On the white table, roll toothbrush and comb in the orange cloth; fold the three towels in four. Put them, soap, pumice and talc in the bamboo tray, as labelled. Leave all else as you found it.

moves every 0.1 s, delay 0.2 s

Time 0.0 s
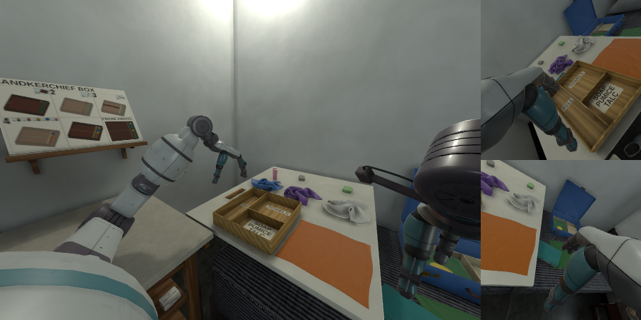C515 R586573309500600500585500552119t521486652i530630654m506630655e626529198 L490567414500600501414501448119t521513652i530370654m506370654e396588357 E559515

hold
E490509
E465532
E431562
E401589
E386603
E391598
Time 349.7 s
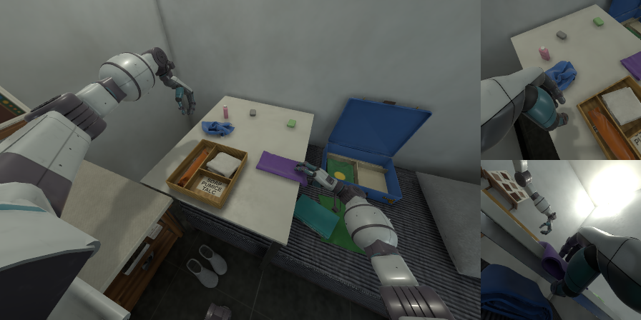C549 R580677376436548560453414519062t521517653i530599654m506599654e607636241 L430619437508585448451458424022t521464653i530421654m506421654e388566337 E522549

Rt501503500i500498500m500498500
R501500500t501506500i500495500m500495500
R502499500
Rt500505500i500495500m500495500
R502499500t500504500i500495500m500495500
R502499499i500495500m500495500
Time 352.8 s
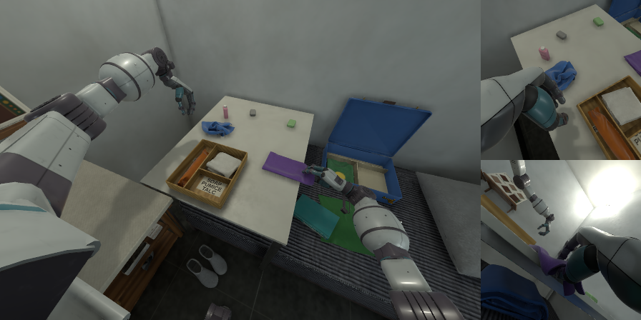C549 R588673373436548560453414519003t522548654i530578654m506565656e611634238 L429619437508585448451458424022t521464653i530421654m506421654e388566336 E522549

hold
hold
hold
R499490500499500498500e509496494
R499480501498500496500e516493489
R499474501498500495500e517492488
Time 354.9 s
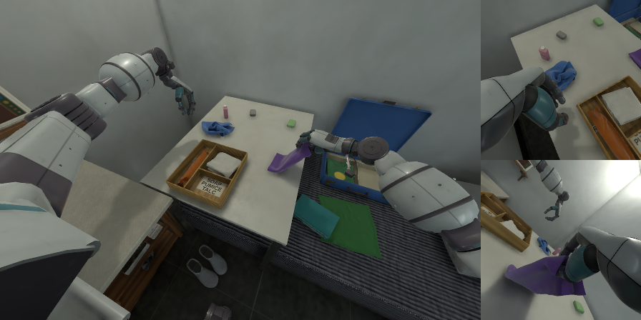C549 R568628379474583550427449545000t523551653i529573653m504564656e644598238 L429619437508585448451458424022t521464653i530421654m506421654e388566337 E522549

R470474506495509492500
R470475505494510492500
R471476505494511493500
R470477505495512494500
R469480504495513495500
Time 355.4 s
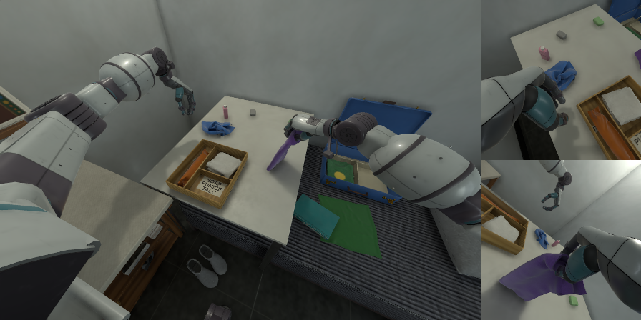C549 R555616382493589545429464560000t523551653i529573653m504564656e644586249 L429619437508585448451458424022t521464653i530421654m506421654e388566337 E522549

R468481503495514495500
R468482502495514496500
R467483501496515496500
R467485500496516496500
R466486500496516497500
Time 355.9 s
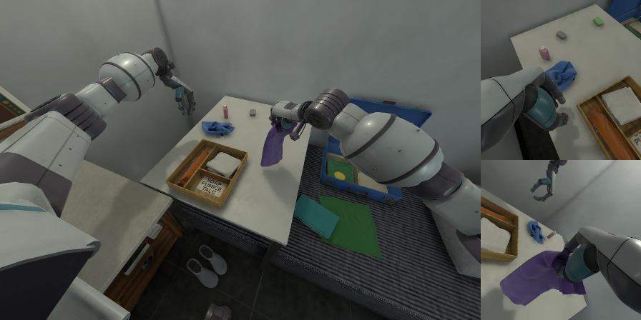C549 R539606383510593536443475579000t523551653i529573653m504564656e633586266 L429619437508585448451458424022t521464653i530421654m506421654e388566336 E522549

R466487500495515497500e465491538
R466489499495515497500e463490537
R467490498496515497500e461491534
R466494497497515498500e460494531
R466495497497515498500
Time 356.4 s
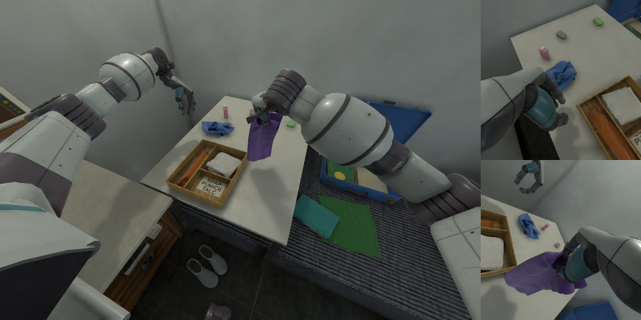C549 R521598382524594523469484594000t522551653i529573653m504564656e611583288 L430619437508585448451458424022t521464653i530421654m506421654e388566336 E522549

R467497496497514499500
R467498496498514499500
R467500495498514499500
R467500495498514499500e459490520
R467500495498514499500e464477521
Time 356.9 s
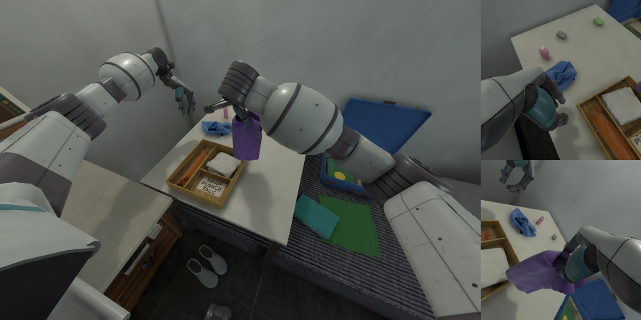C549 R504596380530595513495488599000t522551653i529572653m504564656e590582301 L429619437508585448451458424022t521464653i530421654m506421654e387566336 E522549

R468499496498514499500e468467521
R468501495498513500500e468465519
R471500495499512500500e469469516
R474500495499511500500e471475513
R478501495499509500500e474479510
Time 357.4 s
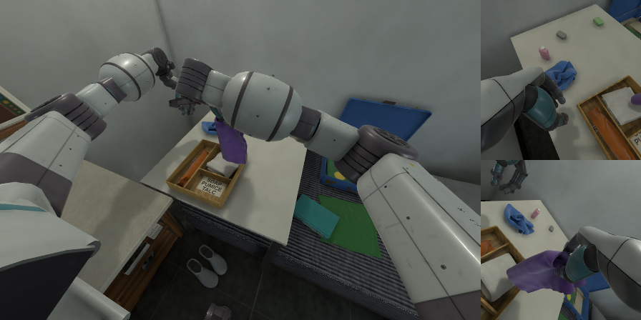C549 R488596377532595503519490598000t522551653i529572653m504563656e572567311 L430619437508585448451458424022t521464653i530421654m506421654e388566336 E522549

R480500496500508500500e477479507
R483501495500507500500e481479506
R484502494500506500500e483480505
R485503495500506500500e483481504
R486501496500505501500e484481503
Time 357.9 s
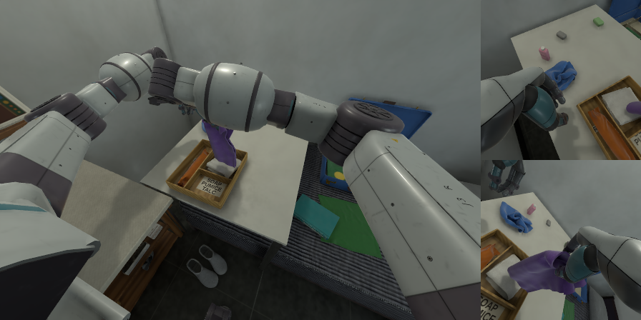C549 R478597374533595498532491594000t522551653i529572653m504563656e562558314 L429619437508585448451458424022t521464653i530421654m506421654e388566337 E522549

R491501497499503501500e490489502
hold
R500500500500501500500
hold
hold
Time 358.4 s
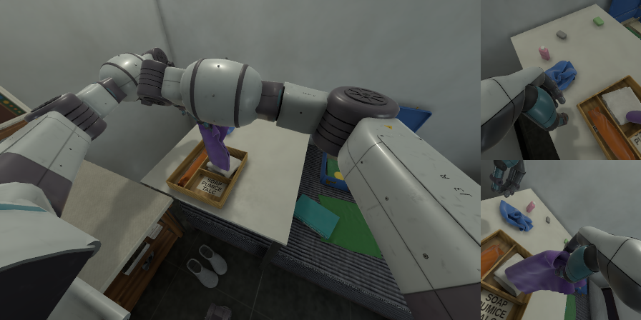C549 R473598373532595496538491592000t522551653i529572653m504563656e556551316 L430619437508585448451458424022t521464653i530421654m506421654e388566336 E522549

hold
hold
hold
hold
hold
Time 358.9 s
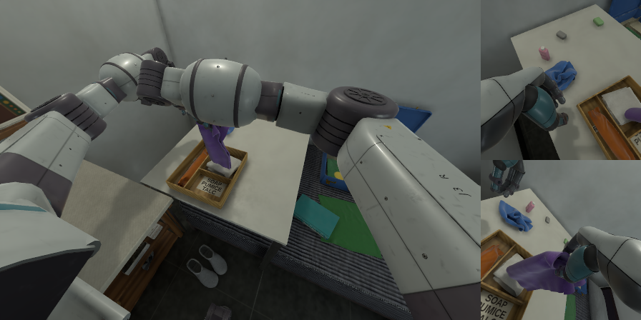C549 R473598373532595496538491592000t522551653i529572653m504563656e556551316 L430619437508585448451458424022t521464653i530421654m506421654e388566337 E522549

hold
hold
hold
hold
hold
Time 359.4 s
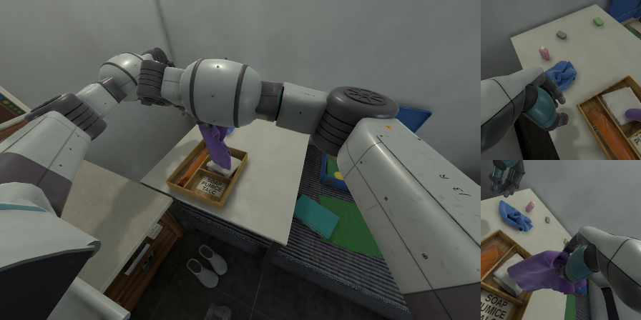C549 R473598373532595496538491592000t522551653i529572653m504563656e556551316 L430619437508585448451458424022t521464653i530421654m506421654e388566337 E522549

hold
hold
hold
hold
hold
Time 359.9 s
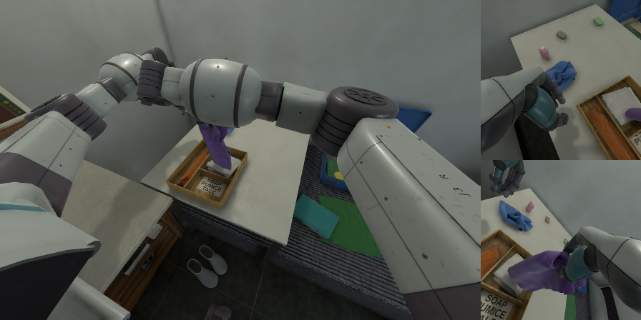C549 R473598373532595496538491592000t522551653i529572653m504563656e556551316 L430619437508585448451458424022t521464653i530421654m506421654e388566337 E522549

hold
hold
hold
hold
hold
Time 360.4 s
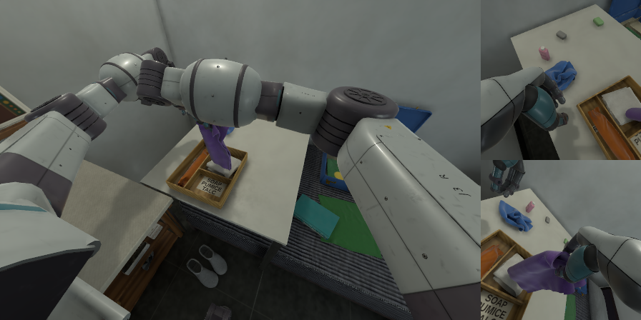C549 R473598373532595496538491592000t522551653i529572653m504563656e556551316 L430619437508585448451458424022t521464653i530421654m506421654e388566337 E522549

hold
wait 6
R498504497501494500500e507491500
R496508494503489499500e512483500
R497510492503488499500e513487499
R498510494502489500500e512496499
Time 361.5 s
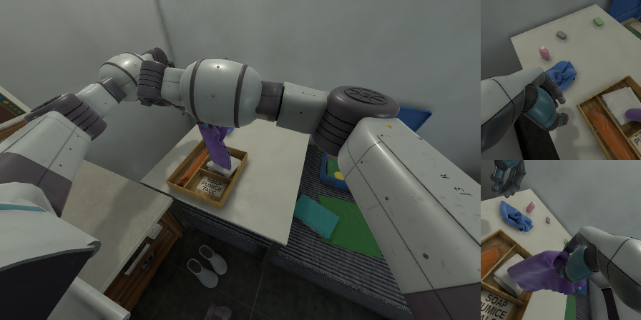C549 R473599372532595497535491593000t522551653i529572653m504563656e557550316 L430619437508585448451458424022t521464653i530421654m506421654e388566336 E522549

R499510498501492500500
R500510502499496500500
R502509506498499501500
R503508508498501501500
R504508509498502501500
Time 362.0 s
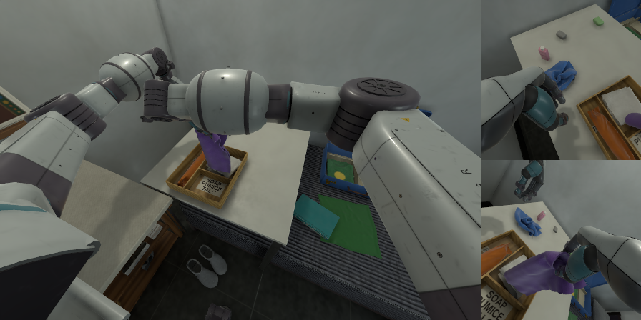C549 R472604371533594505519488597000t523551653i529573653m504563656e562548315 L429619437508585448451458424022t521464653i530421654m506421654e387566336 E522549

R505508511497502501500
R505508512497502501500
R505508513498502501500e499511499
R505509513498502501500e499512499
R506510513498502501500
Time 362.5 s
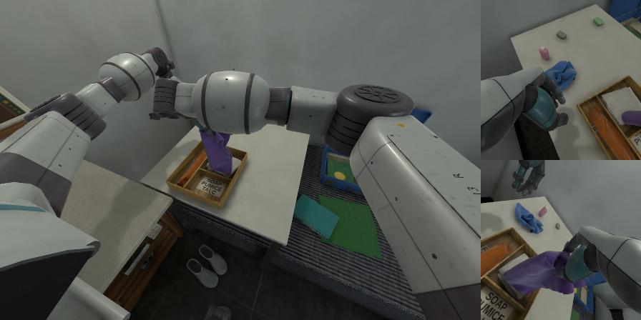C549 R474609376532595499522493597000t523551653i529573653m504563656e561552315 L429619437508585448451458424022t521464653i530421654m506421654e387566336 E522549

R506511513498502500500
R506511513498502500500
R505512513499502501500
R506512513499503501500
R506513513
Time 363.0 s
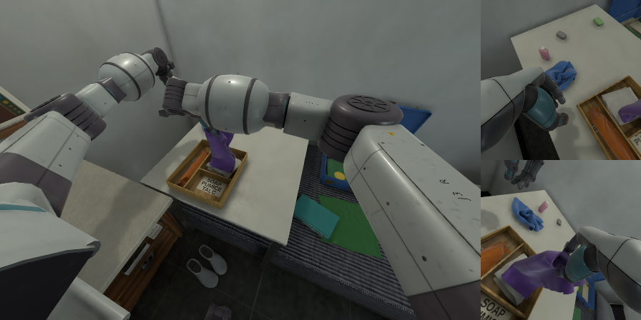C549 R477614383531595494526497596000t523551653i529573653m504563656e560556315 L429619437508585448451458424022t521464653i530421654m506421654e388566336 E522549

R506513514499502500500
R505514514500502500500
R505513513500502501500
R506514513501502500500
R506514513501502500500e495503500
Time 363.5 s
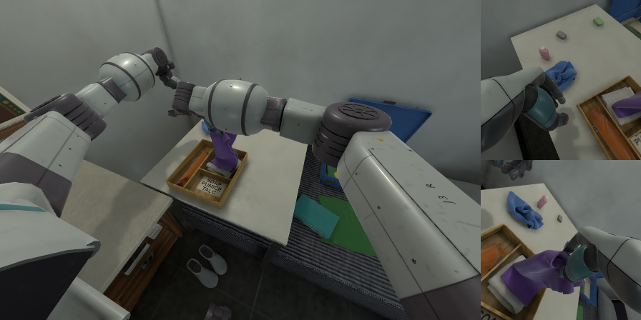C549 R480622390530595491530499595000t522551653i529573653m504563656e557560314 L429619437508585448451458424022t521464653i530421654m506421654e387566336 E522549

R505515512501502500500
R506514512502501500500
R505515512502501499500e496514498
R506514513502501499500
R505515512502501500500
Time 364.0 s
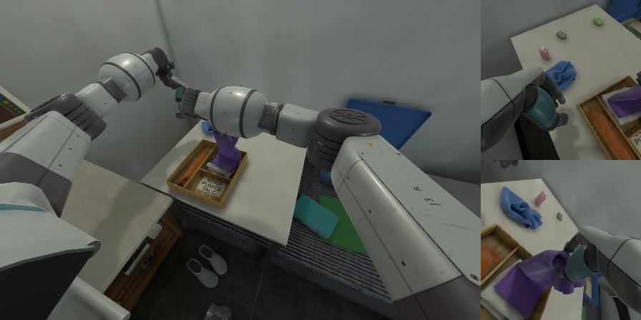C549 R483629396530595491533498594000t522551653i529572653m504563656e555562314 L429619437508585448451458424022t521464653i530421654m506421654e388566337 E522549

R505513511503501500500e496513497
R503508507e496512498
hold
R501501500
hold
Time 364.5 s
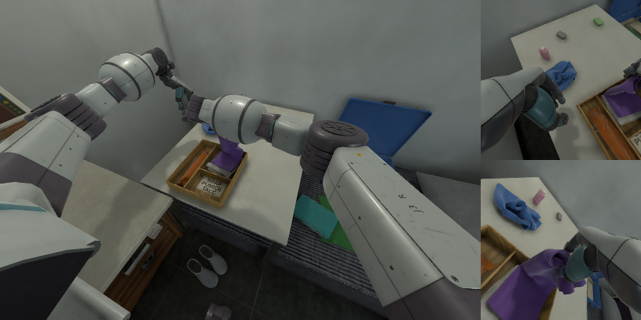C549 R485635402531595493535495594000t522551653i529573653m504563656e553569313 L429619437508585448451458424022t521464653i530421654m506421654e388566336 E522549

hold
hold
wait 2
R496501492506502497500e499510498
R492503484513504494500e498520495
R490505480515504493500e495527493
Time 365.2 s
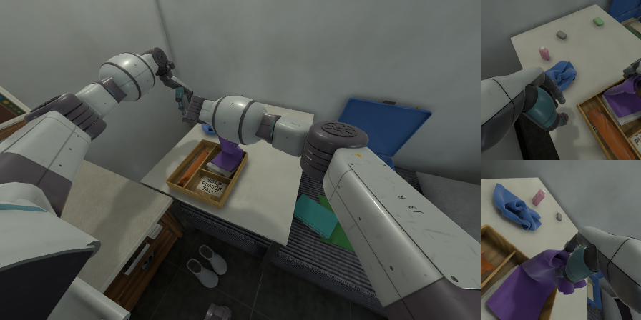C549 R485635402531595495535494593000t522551653i529573653m504563656e553570313 L429619437508585448451458424022t521464653i530421654m506421654e388566336 E522549

R491505481515505493500e492527492
R491508481514505493500e489528491
R491510482513504493500e488529491
R492511484512503493500e487529490
R492512484512503493500e485529488
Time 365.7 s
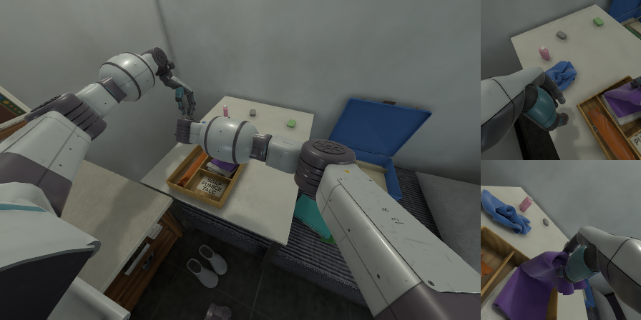C549 R482637394540590515540468586000t522551653i529573653m504563656e551582310 L429619437508585448451458424022t521464653i530421654m506421654e388566337 E522549

R492512484512503493500e484528487
R492513485511503494500e484527487
R494514488509503494500e484524488
R495514490508503495500e485519490
R495513492507503495500e485516490
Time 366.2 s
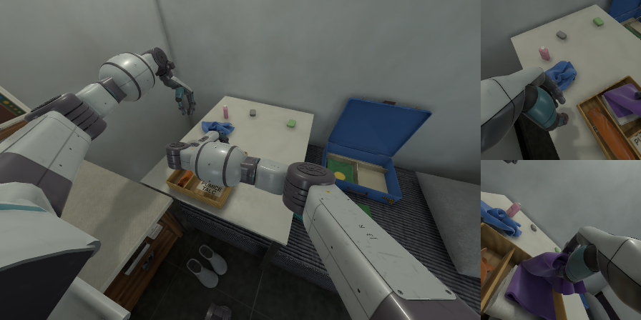C549 R478643387551581530540447575000t522552653i529573653m504564656e545596303 L429619437508585448451458424022t521464653i530421654m506421654e388566337 E522549

R496513492506503496500e486515491
R497508495504502498500e492509494
R499503498502500499500e497504498
hold
hold
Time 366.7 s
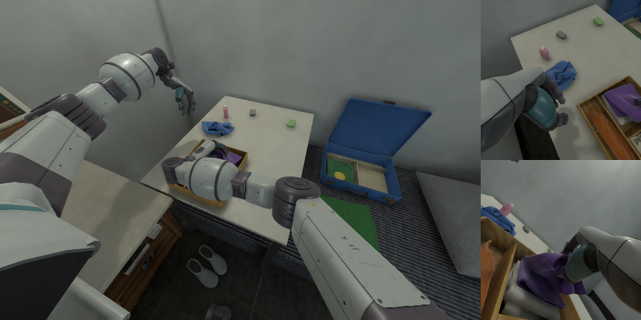C549 R476648383558573536539436566000t522552653i529573653m504564656e538604299 L430619437508585448451458424022t521464653i530421654m506421654e388566336 E522549

hold
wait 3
R500500500
R500502500
R500505501e498506496
R500508502499500500500e497510494
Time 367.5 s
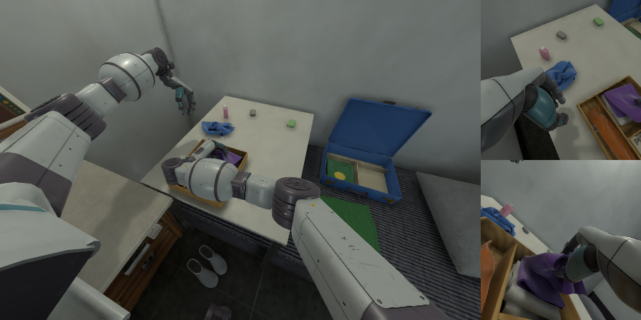C549 R476648383558573537539436566000t522552653i529573653m504564656e538604299 L429619437508585448451458424022t521464653i530421654m506421654e388566336 E522549

R501509502499500501500e497511493
R501509502e498510493
R502508502e498510493
R502508502499500500500e498510493
R502507503e498509494
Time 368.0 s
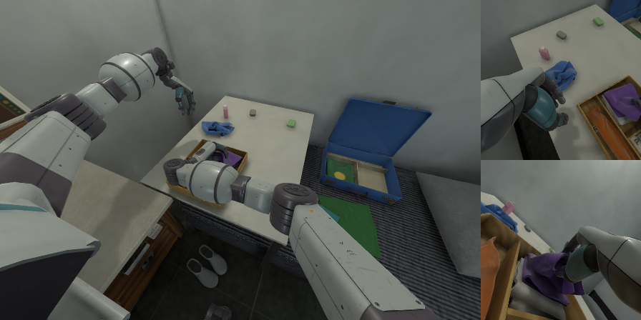C549 R477653384557574536539437567000t522552653i529573653m504564656e537610295 L429619437508585448451458424022t521464653i530421654m506421654e388566337 E522549

R502508503499500501500e498509493
R502507504e498509493
R502505503e498506495
R501504501e499504497
hold
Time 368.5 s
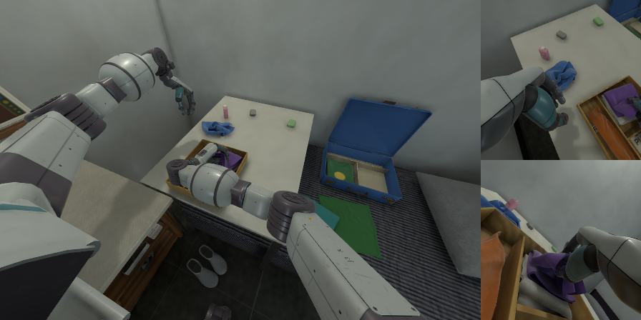C549 R478656385557575535540438568000t522552653i529573653m504564656e536614292 L429619437508585448451458424022t521464653i530421654m506421654e388566336 E522549

hold
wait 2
Re499503498
R500499500t502520491i500490497m502492495e498506496
Rt500502497i500499500m502505498e498507495
R500499500t499487500i500506501m501514500
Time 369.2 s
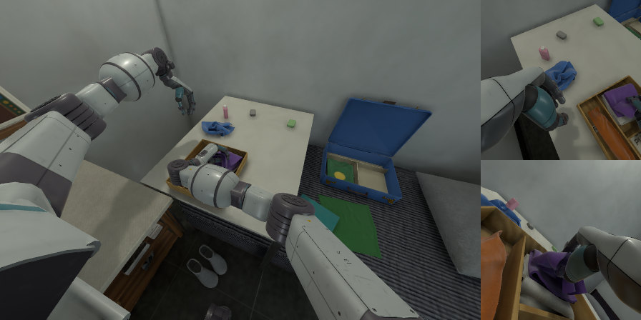C549 R478657385557575535540438568000t522552653i529573653m504563656e536615291 L429619437508585448451458424022t521464653i530421654m506421654e388566336 E522549

Rt498484501i500507502m501515500e499503497
R501499501t498483501i500507501m501514499
R500499500t499492501i500503501m500506500
Rt500498500m500501500
R500499500t500501500
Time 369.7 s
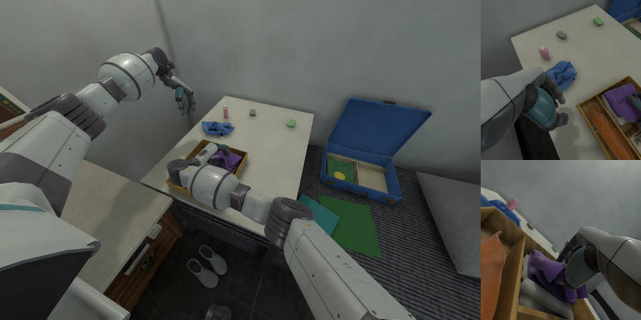C549 R478656386557575535540438568022t521537653i529580655m506579655e535617289 L429619437508585448451458424022t521464653i530421654m506421654e388566336 E522549

hold
Rt500501500
hold
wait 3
R499499497500499500500
R498499494500497500500
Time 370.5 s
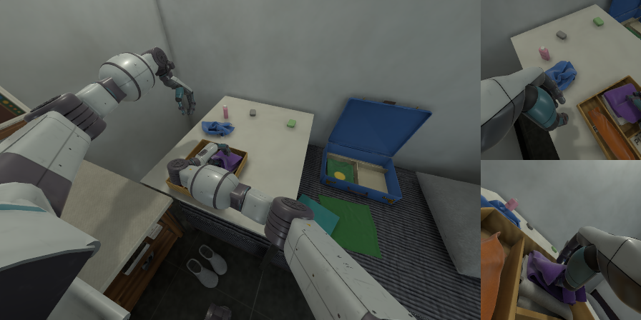C549 R478656386557575535540438568025t521536653i529581655m506580655e535617289 L429619437508585448451458424022t521464653i530421654m506421654e388566336 E522549

R497498492500496500500
R498498492500497500500
R497498492499497500500
R497498492499496500500e506508494
R497497492500496500500e507511491
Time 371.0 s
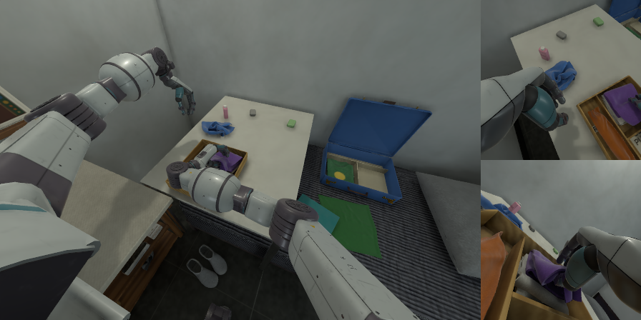C549 R476655382554575538536438570025t521536653i529581655m506580655e539618289 L429619437508585448451458424022t521464653i530421654m506421654e387566337 E522549

R498497491500495500500e508511491
R497496490499494500500
R497495489499494500500
R497495489499494501500
R497495489499493501500
